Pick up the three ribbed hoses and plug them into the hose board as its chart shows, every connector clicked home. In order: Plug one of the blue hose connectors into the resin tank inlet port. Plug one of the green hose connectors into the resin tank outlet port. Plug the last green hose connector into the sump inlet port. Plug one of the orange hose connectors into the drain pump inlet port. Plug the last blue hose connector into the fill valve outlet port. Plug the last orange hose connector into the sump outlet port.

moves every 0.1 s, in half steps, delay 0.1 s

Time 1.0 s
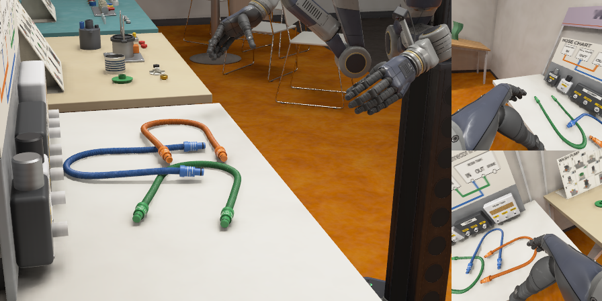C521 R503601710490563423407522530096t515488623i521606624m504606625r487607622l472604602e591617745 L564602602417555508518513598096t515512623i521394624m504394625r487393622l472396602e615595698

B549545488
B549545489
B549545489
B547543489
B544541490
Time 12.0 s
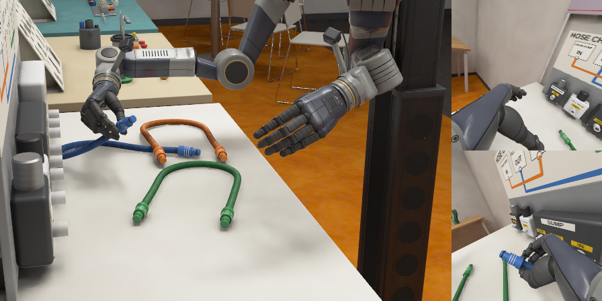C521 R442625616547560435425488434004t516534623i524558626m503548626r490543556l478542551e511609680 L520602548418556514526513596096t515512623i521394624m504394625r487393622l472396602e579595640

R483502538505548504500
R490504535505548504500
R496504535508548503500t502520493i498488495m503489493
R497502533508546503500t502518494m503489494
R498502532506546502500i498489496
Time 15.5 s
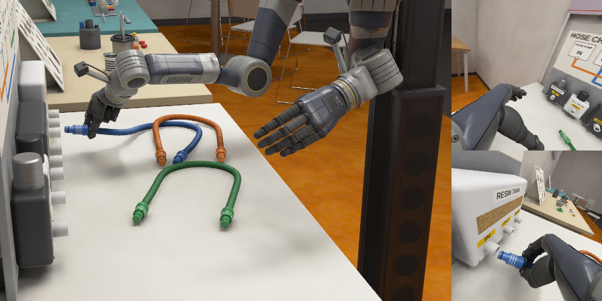C521 R422639655465594499473491596002t517536623i526554625m507551627r490543556l478542551e515608666 L520602548418556514526513596096t515512623i521394624m504394625r487393622l472396602e579595640

R502502501500500500500t502530487i494485494m497480488
Ri497483493m497479488
Rt503534483i496481491m497477486
Rt504536481i495480490m496476484
R501504498
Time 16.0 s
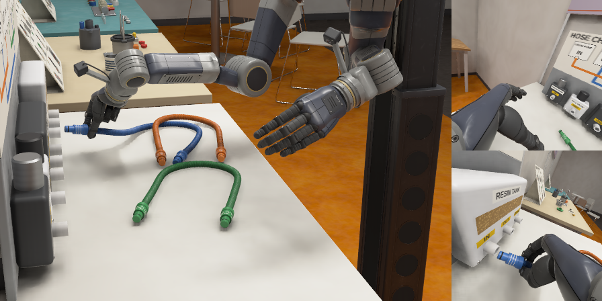C521 R422639655465594499473491596001t517536623i524554625m507551627r490543556l478542551e515608666 L520602548418556514526513596096t515512623i521394624m504394625r487393622l472396602e579595640

R501504498501504496500
R501502498502508491500i495481491m496476485
R503502500503514487500
R503502500505516481500
R501502498505516481500t503532485i498482492m497478487
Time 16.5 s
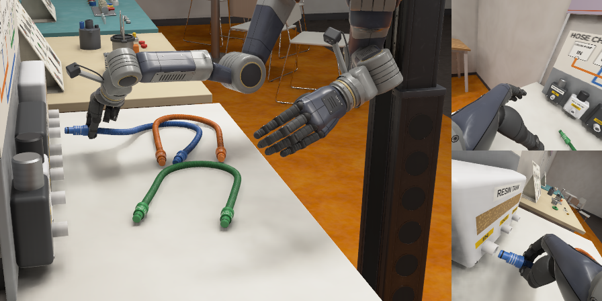C521 R422639655475597504481491598001t517537622i521554625m507551627r490543556l478542551e510603662 L520602548418556514525513596096t515512623i521394624m504394625r487393622l472396602e579595640

R500502500502514484500t504535482i498481491m496476485
R502502501502510491500t502529487i498484493m497479488r500500499
R503502500501504496500t502529487i496485493
R503502500t503533484i496483492m496478486
Rt503536481i497480490m496476484
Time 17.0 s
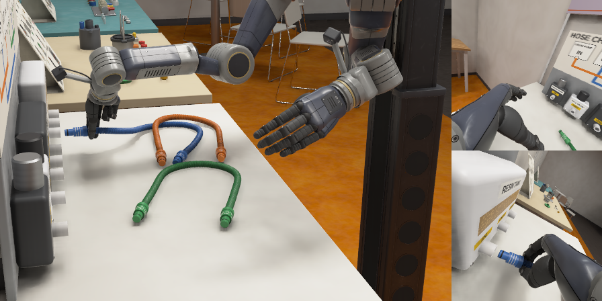C521 R423639655483598507487491599001t517536622i524554625m507551627r490543555l478542551e505599659 L520602548418556514525513596096t515512623i521394624m504394625r487393622l472396602e579595640

Rr499500500
Ri494482491
Ri496481491
Rt503535482
R503502500499504502500
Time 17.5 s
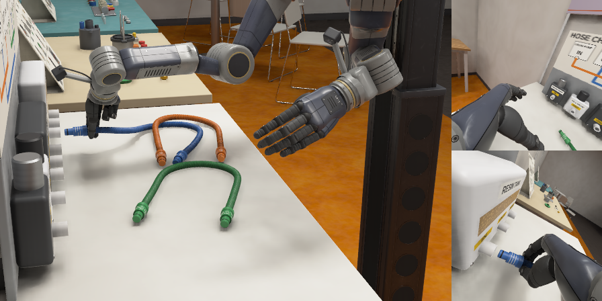C521 R423639655483598507487491599000t518537622i524554625m507551627r489543556l478542551e505599659 L520602548418556514526513596096t515512623i521394624m504394625r487393622l472396602e579595640

R503500500500508503500
R500500497500508503500m496476485
R494502495499506502500
R490504497
R488502499
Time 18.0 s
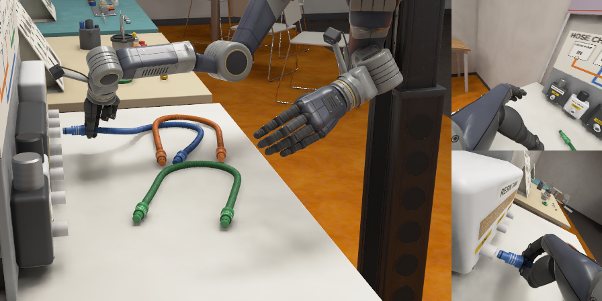C521 R421639654482598507493491599001t518537622i525554625m507551627r489543556l478542551e503596658 L520602548418556514525513596096t515512623i521394624m504394625r487393622l472396602e579595640

R487502497
R485502496
R482502494
R481502492
R478502493
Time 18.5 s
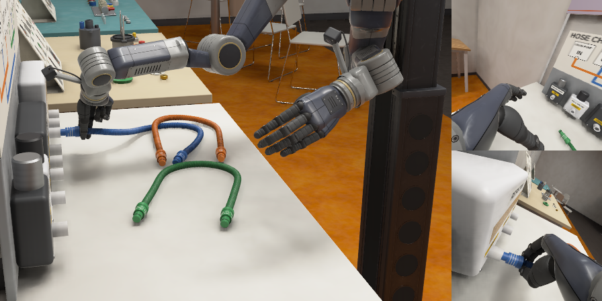C521 R418639653483598508493491599001t518537622i524554625m507551627r489543556l478542551e499592657 L521602548418555514526513596096t515512623i521394624m504394625r487393622l472396602e579595640

R476502491
R477500490
R475498490
hold
hold
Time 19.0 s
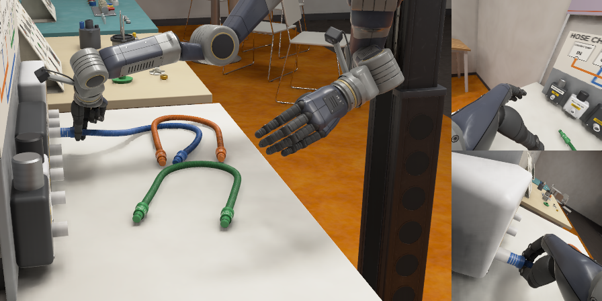C521 R415640653483598508494491599001t518537622i524554625m507551627r489543556l478542551e495587656 L521602548418555514526513596096t515512623i521394624m504394625r487393622l472396602e580595640

R488498496
R497496500
R503496502
R507498501
R507500501
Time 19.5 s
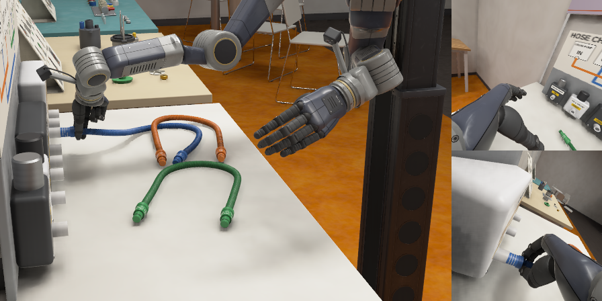C521 R416639653482598507493491599001t518537622i524554625m507551627r489543556l478542551e498591657 L520602548418556514525513596096t515512623i521394624m504394625r487393622l472396602e579595640

R506500502
hold
hold
hold
R506500502t502529486i496487493m497482488r500500501l500500501
R507498501t499507497i499503499m499503496r501497503
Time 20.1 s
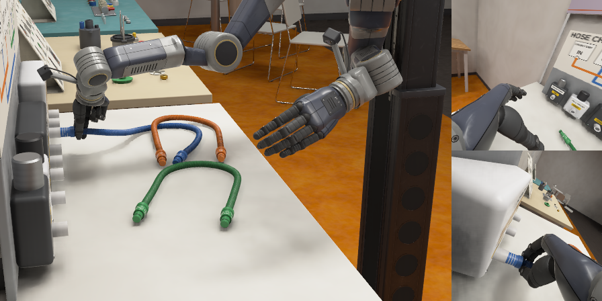C521 R416639653482598507492491599001t518537622i524554625m507551627r489543556l478542551e498591657 L520603548418556514525513596096t515512623i521394624m504394625r487393622l472396602e579595640

R509498502t497482502i501522501m500523499r501497506l501498505
R509498505t497473502i500526501m499526499r500499505l501498507
R508498503t498472501i499524500m499526499r500500504
R507498501t500486500i499511499m499514499l500499504
R509494502t500496500m500506500r500500502l500500502
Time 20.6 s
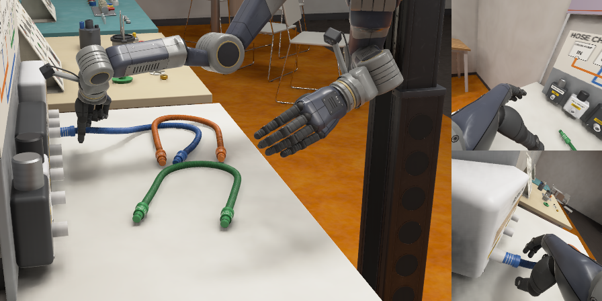C521 R418638653482598507493491599058t515509624i524583625m506583625r490540563l479539559e499592657 L521603548418556514526513596096t515512623i521394624m504394625r487393622l472396602e580595640

R515488504r500500502
R528480504r500500502
R538470504500496503500t500501500m500499500r500500502
R546466493501490506500
R550470476500482510500
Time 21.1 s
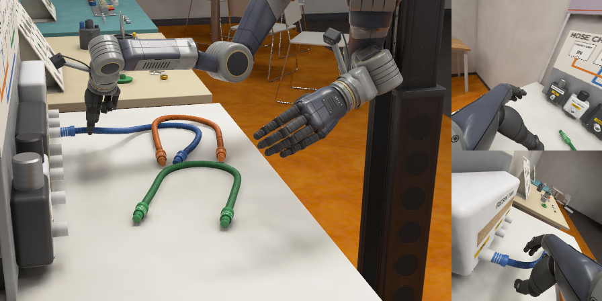C521 R425631653480598506489491599059t515510624i524584625m506584625r490540566l478539560e507600659 L520603548418556514526513596096t515512623i521394624m504394625r487393622l472396602e579595640

R549480454498470516500
R548492436497460520500
R547500425495452522500
R545504421493450522500
R544506418489450524500
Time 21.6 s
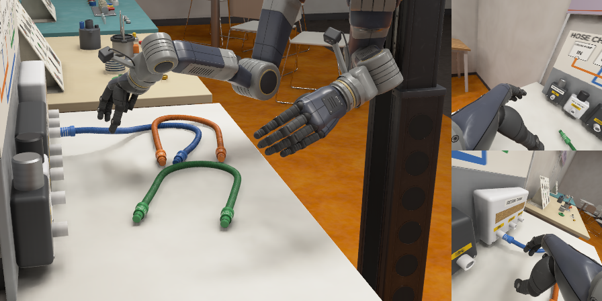C521 R438627635462592491454490588058t515510624i524584625m506583625r490540566l478539560e524611666 L520602548418556514526513596096t515512623i521394624m504394625r487393622l472396602e579595640

R544506418487448523500
R543504419485448522500
R540504420482448519500
R540506420481448518500
R540506420479450517500
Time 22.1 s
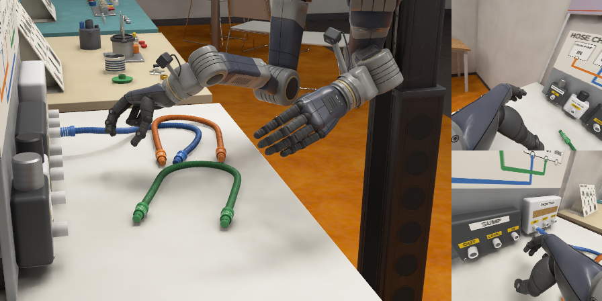C521 R449627610458580457419488557058t515510624i524584625m506583625r490540566l478539560e536617678 L520602548418556514526513596096t515512623i521394624m504394625r487393622l472396602e579595640

R539510421477452513500
R535514423477452510500
R531526428480458510500
R528538435482466506500
R525544446486474504500
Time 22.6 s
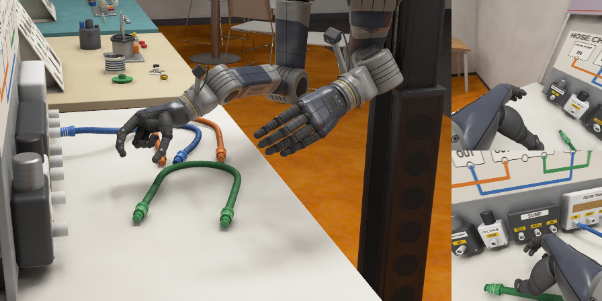C521 R460631588475565428403487522058t515510624i524584625m506583625r490540566l478539560e541618684 L520602548418556514526513596096t515512623i521394624m504394625r487393622l472396602e579595640

R519546456490480503500
R514538470493488502500
R508524483494494501500
R503514492
R500506500500498500500
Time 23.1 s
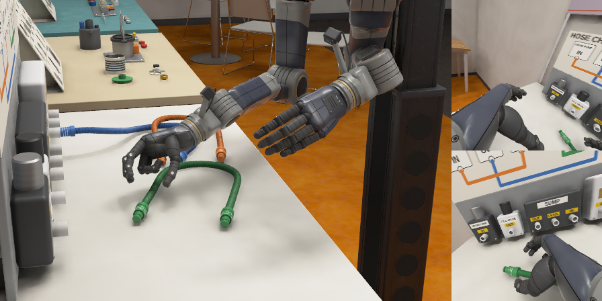C521 R463639580482560422402486512058t515510624i524584625m506583625r490540566l478539560e540618683 L520602548418556514525513596096t515512623i521394624m504394625r487393622l472396602e579595640

hold
hold
R498510493503502500500t500505500i500495500m500496500
R494520485506502499500t500506500i500494500m500495500
R491530475511502499500m500495500
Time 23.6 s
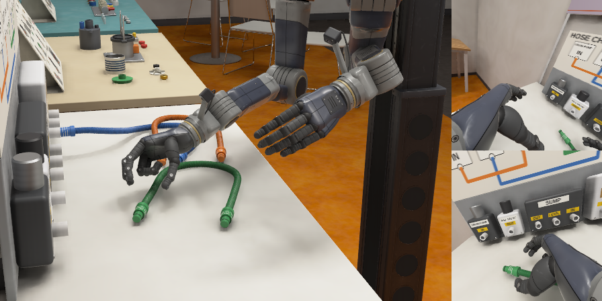C521 R463640579482562423402486511051t515514624i524580625m506580625r490540566l478539560e539618682 L521602548418556514525513596096t515512623i521394624m504394625r487393622l472396602e579595640

R489538471514504498500t500504500i500495500m500495500
R491538475511504499500t500504500i500495500m500495500
R495536483508502499500m500495500
R499526492t500503500i500496500m500495500
R501518496t500504500i500496500m500495500
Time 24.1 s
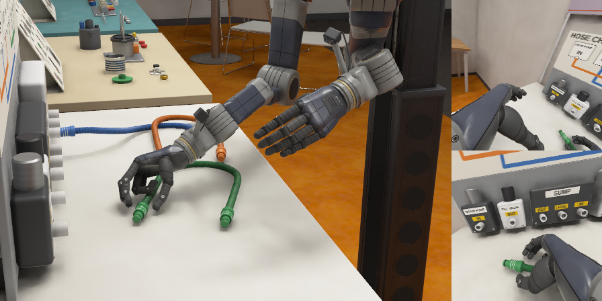C521 R460649573481568430402486512039t515519624i524573625m506572625r490540566l478539559e534616675 L520602548418556514525513596096t515512623i521394624m504394625r487393622l472396602e579595640

R501512498i500496500m500495500
R501510498t500504500i500496500m500495500
Rt500504500i500496500m500495500
Rt500504500i500496500m500495500
Rt500504500i500496500m500495500
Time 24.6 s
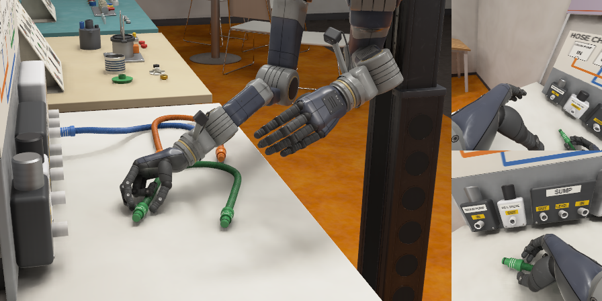C521 R460650573481569430402486512025t515525624i524566625m506564625r490540566l479540559e534616674 L521602548418555514526513596096t515512623i521394624m504394625r487393622l472396602e579595640

Rt500504500i500496500m500495500
Rt500504500i500496500m500495500
Rt500504500i500496500m500495500
Rt500499500i500501500m500495500
Rm500495500
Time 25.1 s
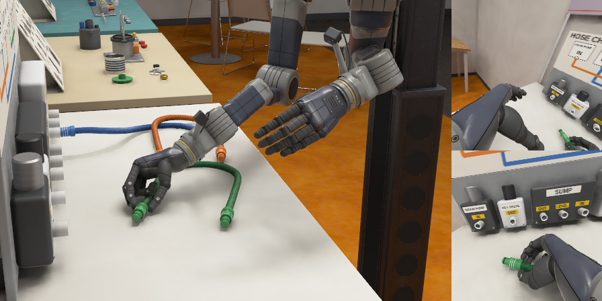C521 R460649573481569430402486512018t515527625i524562625m506558626r490540566l479540559e534616674 L521602548418555514526513596096t515512623i521394624m504394625r487393622l472396602e579595640

Rm500494500
Rt500501500m500494500
Rm500496499
R503508500t501511498i499496499m500496497r500500499l500499500
R503500500r500500498l500500499
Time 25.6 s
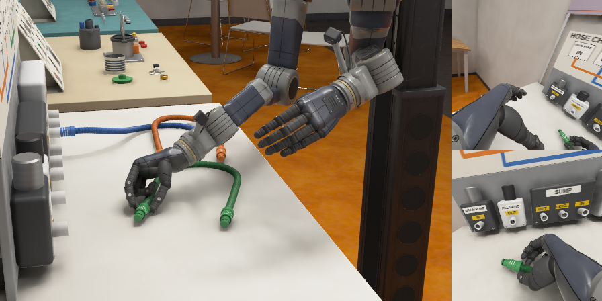C521 R460649573481569430402486512018t514526625i524563625m507555626r490540566l479539559e534616674 L521602548418555514525513596096t515512623i521394624m504394625r487393622l472396602e579595640

R503486500
R500464500500502500500r500500498l500500499
R499450502l500500499
R502456501m499494498l500500499
R502472501r500501499l500500499
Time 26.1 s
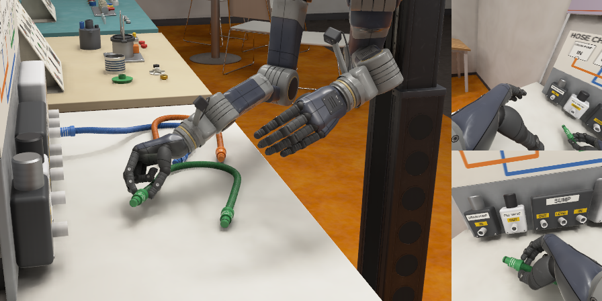C521 R460639573481569430402486513016t514528625i523561624m507556626r490540563l479539557e534616674 L520602548418556514526513596096t515512623i521394624m504394625r487393622l472396602e579595640

Rr500501498
R500498500t501509498l500500499
hold
hold
R498496509497504500500
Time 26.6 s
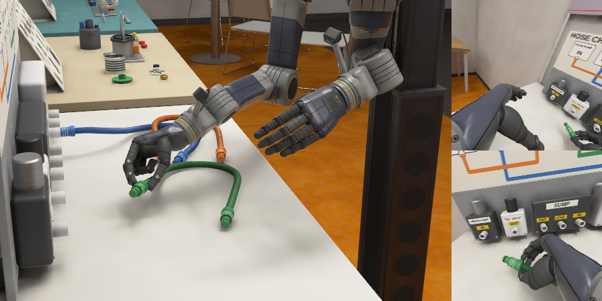C521 R460638573481569430402486513016t514527625i523561624m506555626r490541562l479539556e534616674 L520602548418556514526513596096t515512623i521394624m504394625r487393622l472396602e579595640

R497486520493508502500
R493470538489516504500
R488456554485522506500
R485446564482528506500
R480444574482532506500
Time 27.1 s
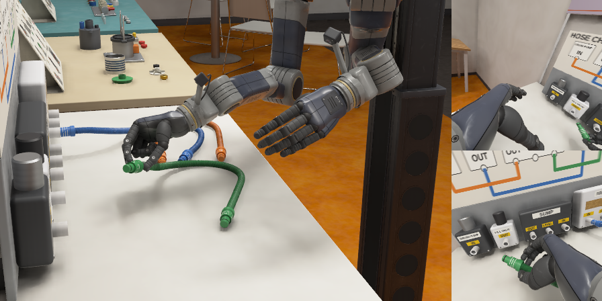C521 R457627585466560427406485531016t514527625i523561624m506555626r490541561l479539556e538617680 L520602548418555514526513596096t515512623i521394624m504394625r487393622l472396602e579595640

R478452579486532504500
R476464585490534503500r500500501
R475478590494534501500
R473490596500534497500
R472496597502534497500l500500501
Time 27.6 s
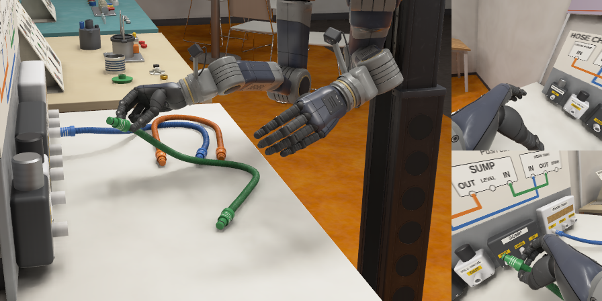C521 R449617610443554438421487560016t514527625i523561624m506555626r490541562l479539556e543618685 L520602548418555514526513596096t515512623i521394624m504394625r487393622l472396602e579595640

R472500597504534495500
R472504597504534495500
R469504598504534495500
R469506598502534494500l501500499
R470510596502532494500r500500499
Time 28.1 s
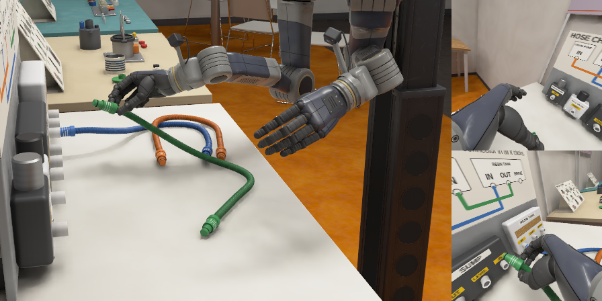C521 R440617638429558460444488582016t514527625i523561624m506555626r490541562l479539557e544618687 L520602548418556514526513596096t515512623i521394624m504394625r487393622l472396602e579595640

R471516592503530492500
R471524589505526491500
R472536585506520487500
R472546580506516482500
R473548573505512481500
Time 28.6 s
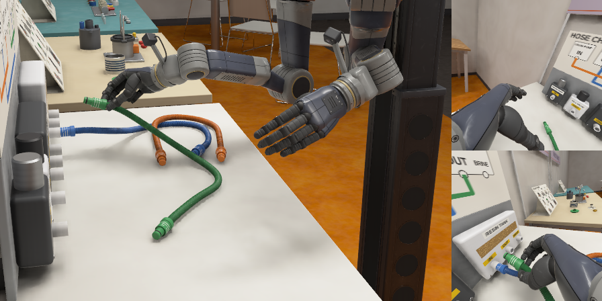C521 R432624663429568479463489592016t514527625i523561624m506555626r491541562l479539556e543618685 L520602548418556514526513596096t515512623i521394624m504394625r487393622l472396602e579595640

R472548562505508481500
R468542544505504481500
R465534526505504484500
R463524509503504490500
R464516497503502492500
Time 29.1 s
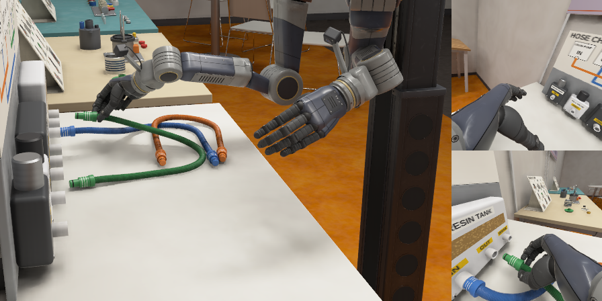C521 R422634674440579486467491594016t514527625i523561624m506555626r491541562l479539556e534617680 L520602548418556514525513596096t515512623i521394624m504394625r487393622l472396602e579595640

R474510495
R485508496500500497500
hold
hold
hold
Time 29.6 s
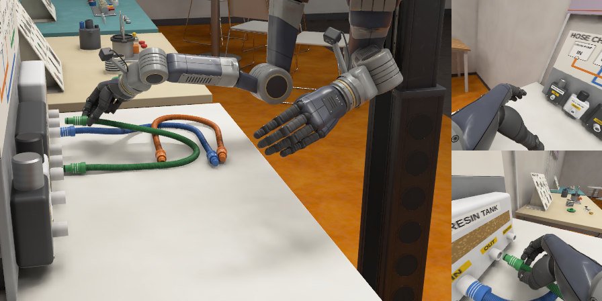C521 R418636673442580486466492594016t514527625i523561624m506555626r491541562l479539556e530616678 L520602548418556514526513596096t515512623i521394624m504394625r487393622l472396602e579595640

R498502499501498496500
R494502498503494492500
R491502498502494491500
R490504497501494493500
R488502499501496496500
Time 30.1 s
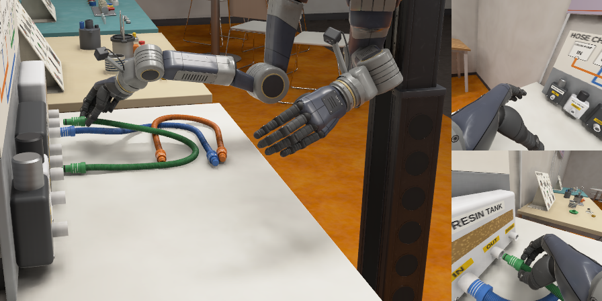C521 R416636672448584485462493592016t514527625i523561624m506555626r491541562l479539556e527615677 L520602548418556514526513596096t515512623i521394624m504394625r487393622l472396602e579595640

R488504499
R490504497
R488502496
R485504496
R484504495
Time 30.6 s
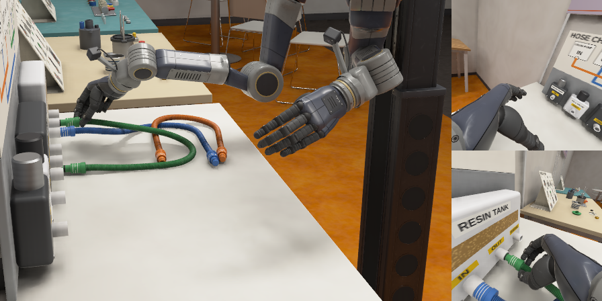C521 R413636672449585485462493592016t514528625i523561624m506555626r491541562l479539556e523613675 L520602548418556514526513596096t515512623i521394624m504394625r487393622l472396602e579595640

R482502494
R479504491
R479504491
R477500490r499500501
R474502487l500500501
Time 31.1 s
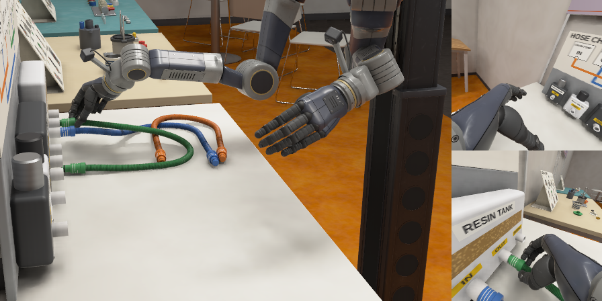C521 R410636671449585486462493592015t514527624i523561624m506554626r490541562l479539556e520612674 L521602548418555514526513596096t515512623i521394624m504394625r487393622l472396602e580595640

R476502489
R480502490
R483502489t503511498i500498500m500494498
R492500494
R503498500t503513497i500496499m500493497r500500499l500500499
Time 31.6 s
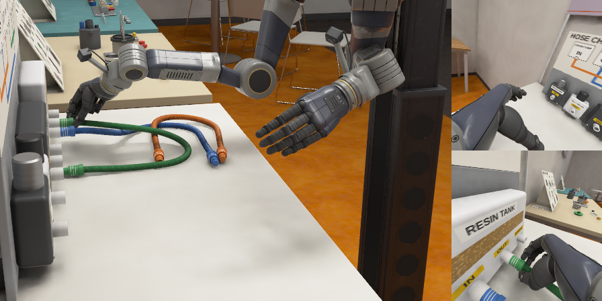C521 R409636671449585485462493592016t513527624i523561625m506555626r490541563l479539557e520612674 L521602548418555514526513596096t515512623i521394624m504394625r487393622l472396602e580595640

R506500499t503515497
R508502499t502514497
Rt502509498i500498500m500495498
Rt502509498m500494498
R503502500t502510498m499493497r500500501l501500501
Ri499497499
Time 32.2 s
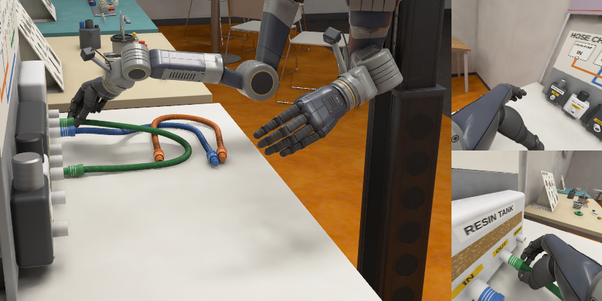C521 R410636671448584485461493592016t514528625i524562625m506556626r490541562l479539556e521613674 L520602548418556514525513596096t515512623i521394624m504394625r487393622l472396602e579595640

Rm499493497
R504502501t501503499i500503500m500501499
R506500499t501492500i500514501m501516500r500500502l500500502
Rt501484499i501518500m500526499
R506498502t500483500i500517500m500524499r500500502
R509496502l500500501
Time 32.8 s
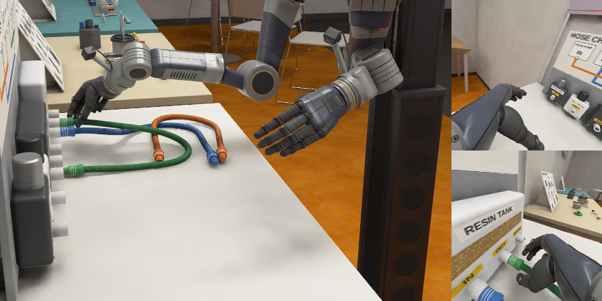C521 R411635671448584485461493592050t515514624i524579626m506579626r490541565l479539559e522613675 L520602548418556514526513596096t515512623i521394624m504394625r487393622l472396602e579595640

R513492503r500499501
R525480504m500501500
R535472504
R541470494499502504500
R541474477499504507500
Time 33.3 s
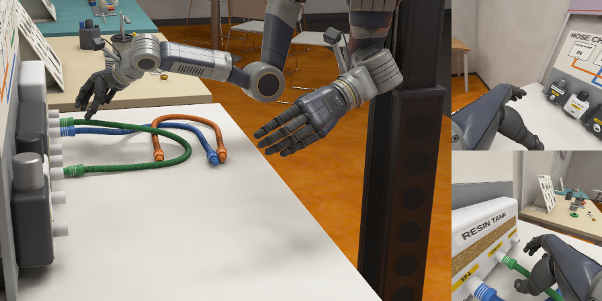C521 R418629671447584485462492592059t515510625i524583626m506584625r490540566l478539559e527615676 L520602548418556514526513596096t515512623i521394624m504394625r487393622l472396602e579595640

R537482450500504513500
R530496427498506519500
R526506409497508520500
R525512400495508522500
R522516401497508523500
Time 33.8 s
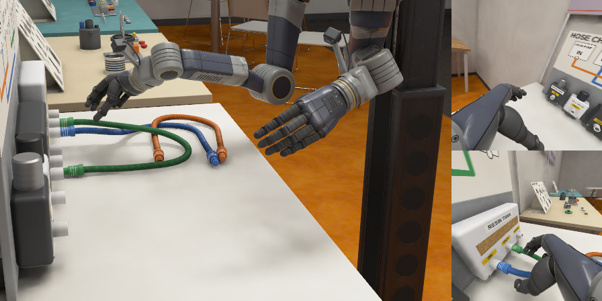C521 R426626650433573487470489595059t515510625i524583626m506584625r490540566l478539559e530615674 L520602548418556514525513596096t515512623i521394624m504394625r487393622l472396602e579595640

R522522405497508520500
R520532414496506518500
R517540424497506513500
R513542439498504509500
R510542455499502507500
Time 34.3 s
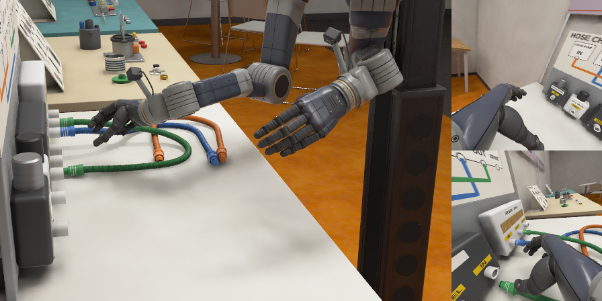C521 R430634628422562491478486596059t515510625i524583626m506584625r490540566l478539559e527612665 L520602548418556514525513596096t515512623i521394624m504394625r487393622l472396602e579595640

R508532471
R506520482499500502500
R503512492
hold
hold
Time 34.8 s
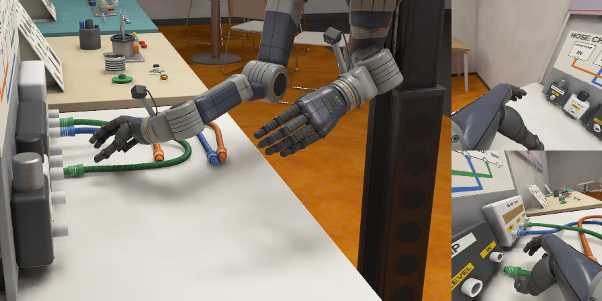C521 R431638623420560491478486597059t515510625i524583626m506584625r490540566l478539559e525610662 L520602548418556514526513596096t515512623i521394624m504394625r487393622l472396602e579595640

hold
R494510501500500497500t500505500i500495500m500495500
R484520500502502494500
R474530500503504490500t500505500i500495500m500495500
R468538498503504487500t500504500i500495500m500495500
R474538497501502488500t500504500i500494500m500495500
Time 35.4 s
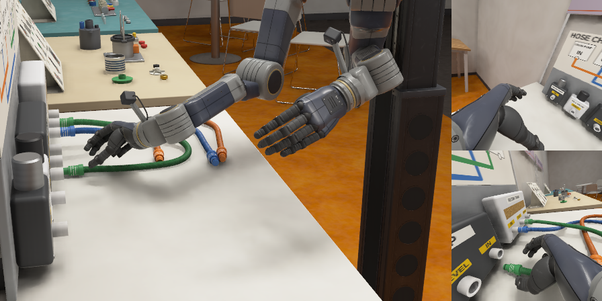C521 R426644623425565494480486597047t515516625i524577626m506577625r490540566l478539559e520606657 L520602548418556514525513596096t515512623i521394624m504394625r487393622l472396602e579595640

R483534499502500491500t500504500i500494500m500495500
R490528500501500496500t500504500i500494500m500495500
R497518500500500497500t500505500i500494500m500495500
R500514500498500499500t500505500i500494500m500495500
Rt500505500i500494500m500495500
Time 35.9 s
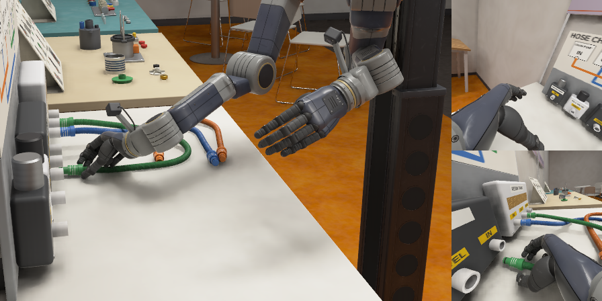C521 R424649623428569495479486597031t515522625i524567626m506569625r490540566l479539559e517603654 L521602548418555514525513596096t515512623i521394624m504394625r487393622l472396602e579595640

Rt500505500i500494500m500495500
Rt500505500i500493500m500495500
Rt500506500i500499500m500495500
Rt500506500m500495500
Rt500500499i499500499m500495500
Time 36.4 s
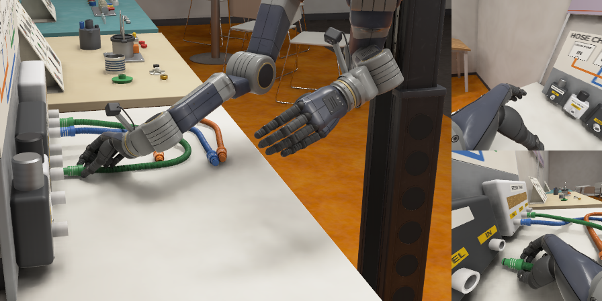C521 R424650623428570495479486597019t515528625i524564626m506561625r490540566l479539559e517603654 L521602548418555514526513596096t515512623i521394624m504394625r487393622l472396602e579595640

Rm500495500
Rm500494500
Rt500501500m500494500
Rt501508499i500496499m500496498
Rt501515497i499493498m499494497r500501498l500500499
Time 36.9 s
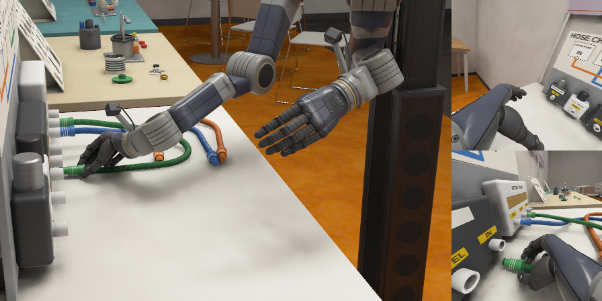C521 R424649623428569495479486597018t515526625i524562625m507557626r490540566l479539559e517603654 L521602548418555514525513596096t515512623i521394624m504394625r487393622l472396602e579595640

Rt501513497l500500498
R500510500t501508498i500496499m499495498r500501498
R509506502i500496499
R518500504500500500500r500500499
R525484507500498497500
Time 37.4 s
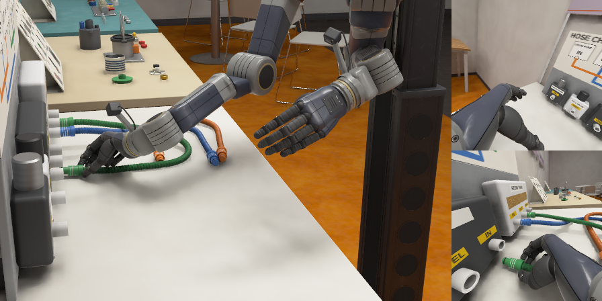C521 R425649623429570494479486597016t514528624i524561625m506557625r490541563l479540557e518605655 L520603548418556514525513596096t515512623i521394624m504394625r487393622l472396602e579595640

R528468509498494493500
R521454512498490486500
R514448511499490482500
R507460508498492486500r500500499
R503476505499494492500l500500499
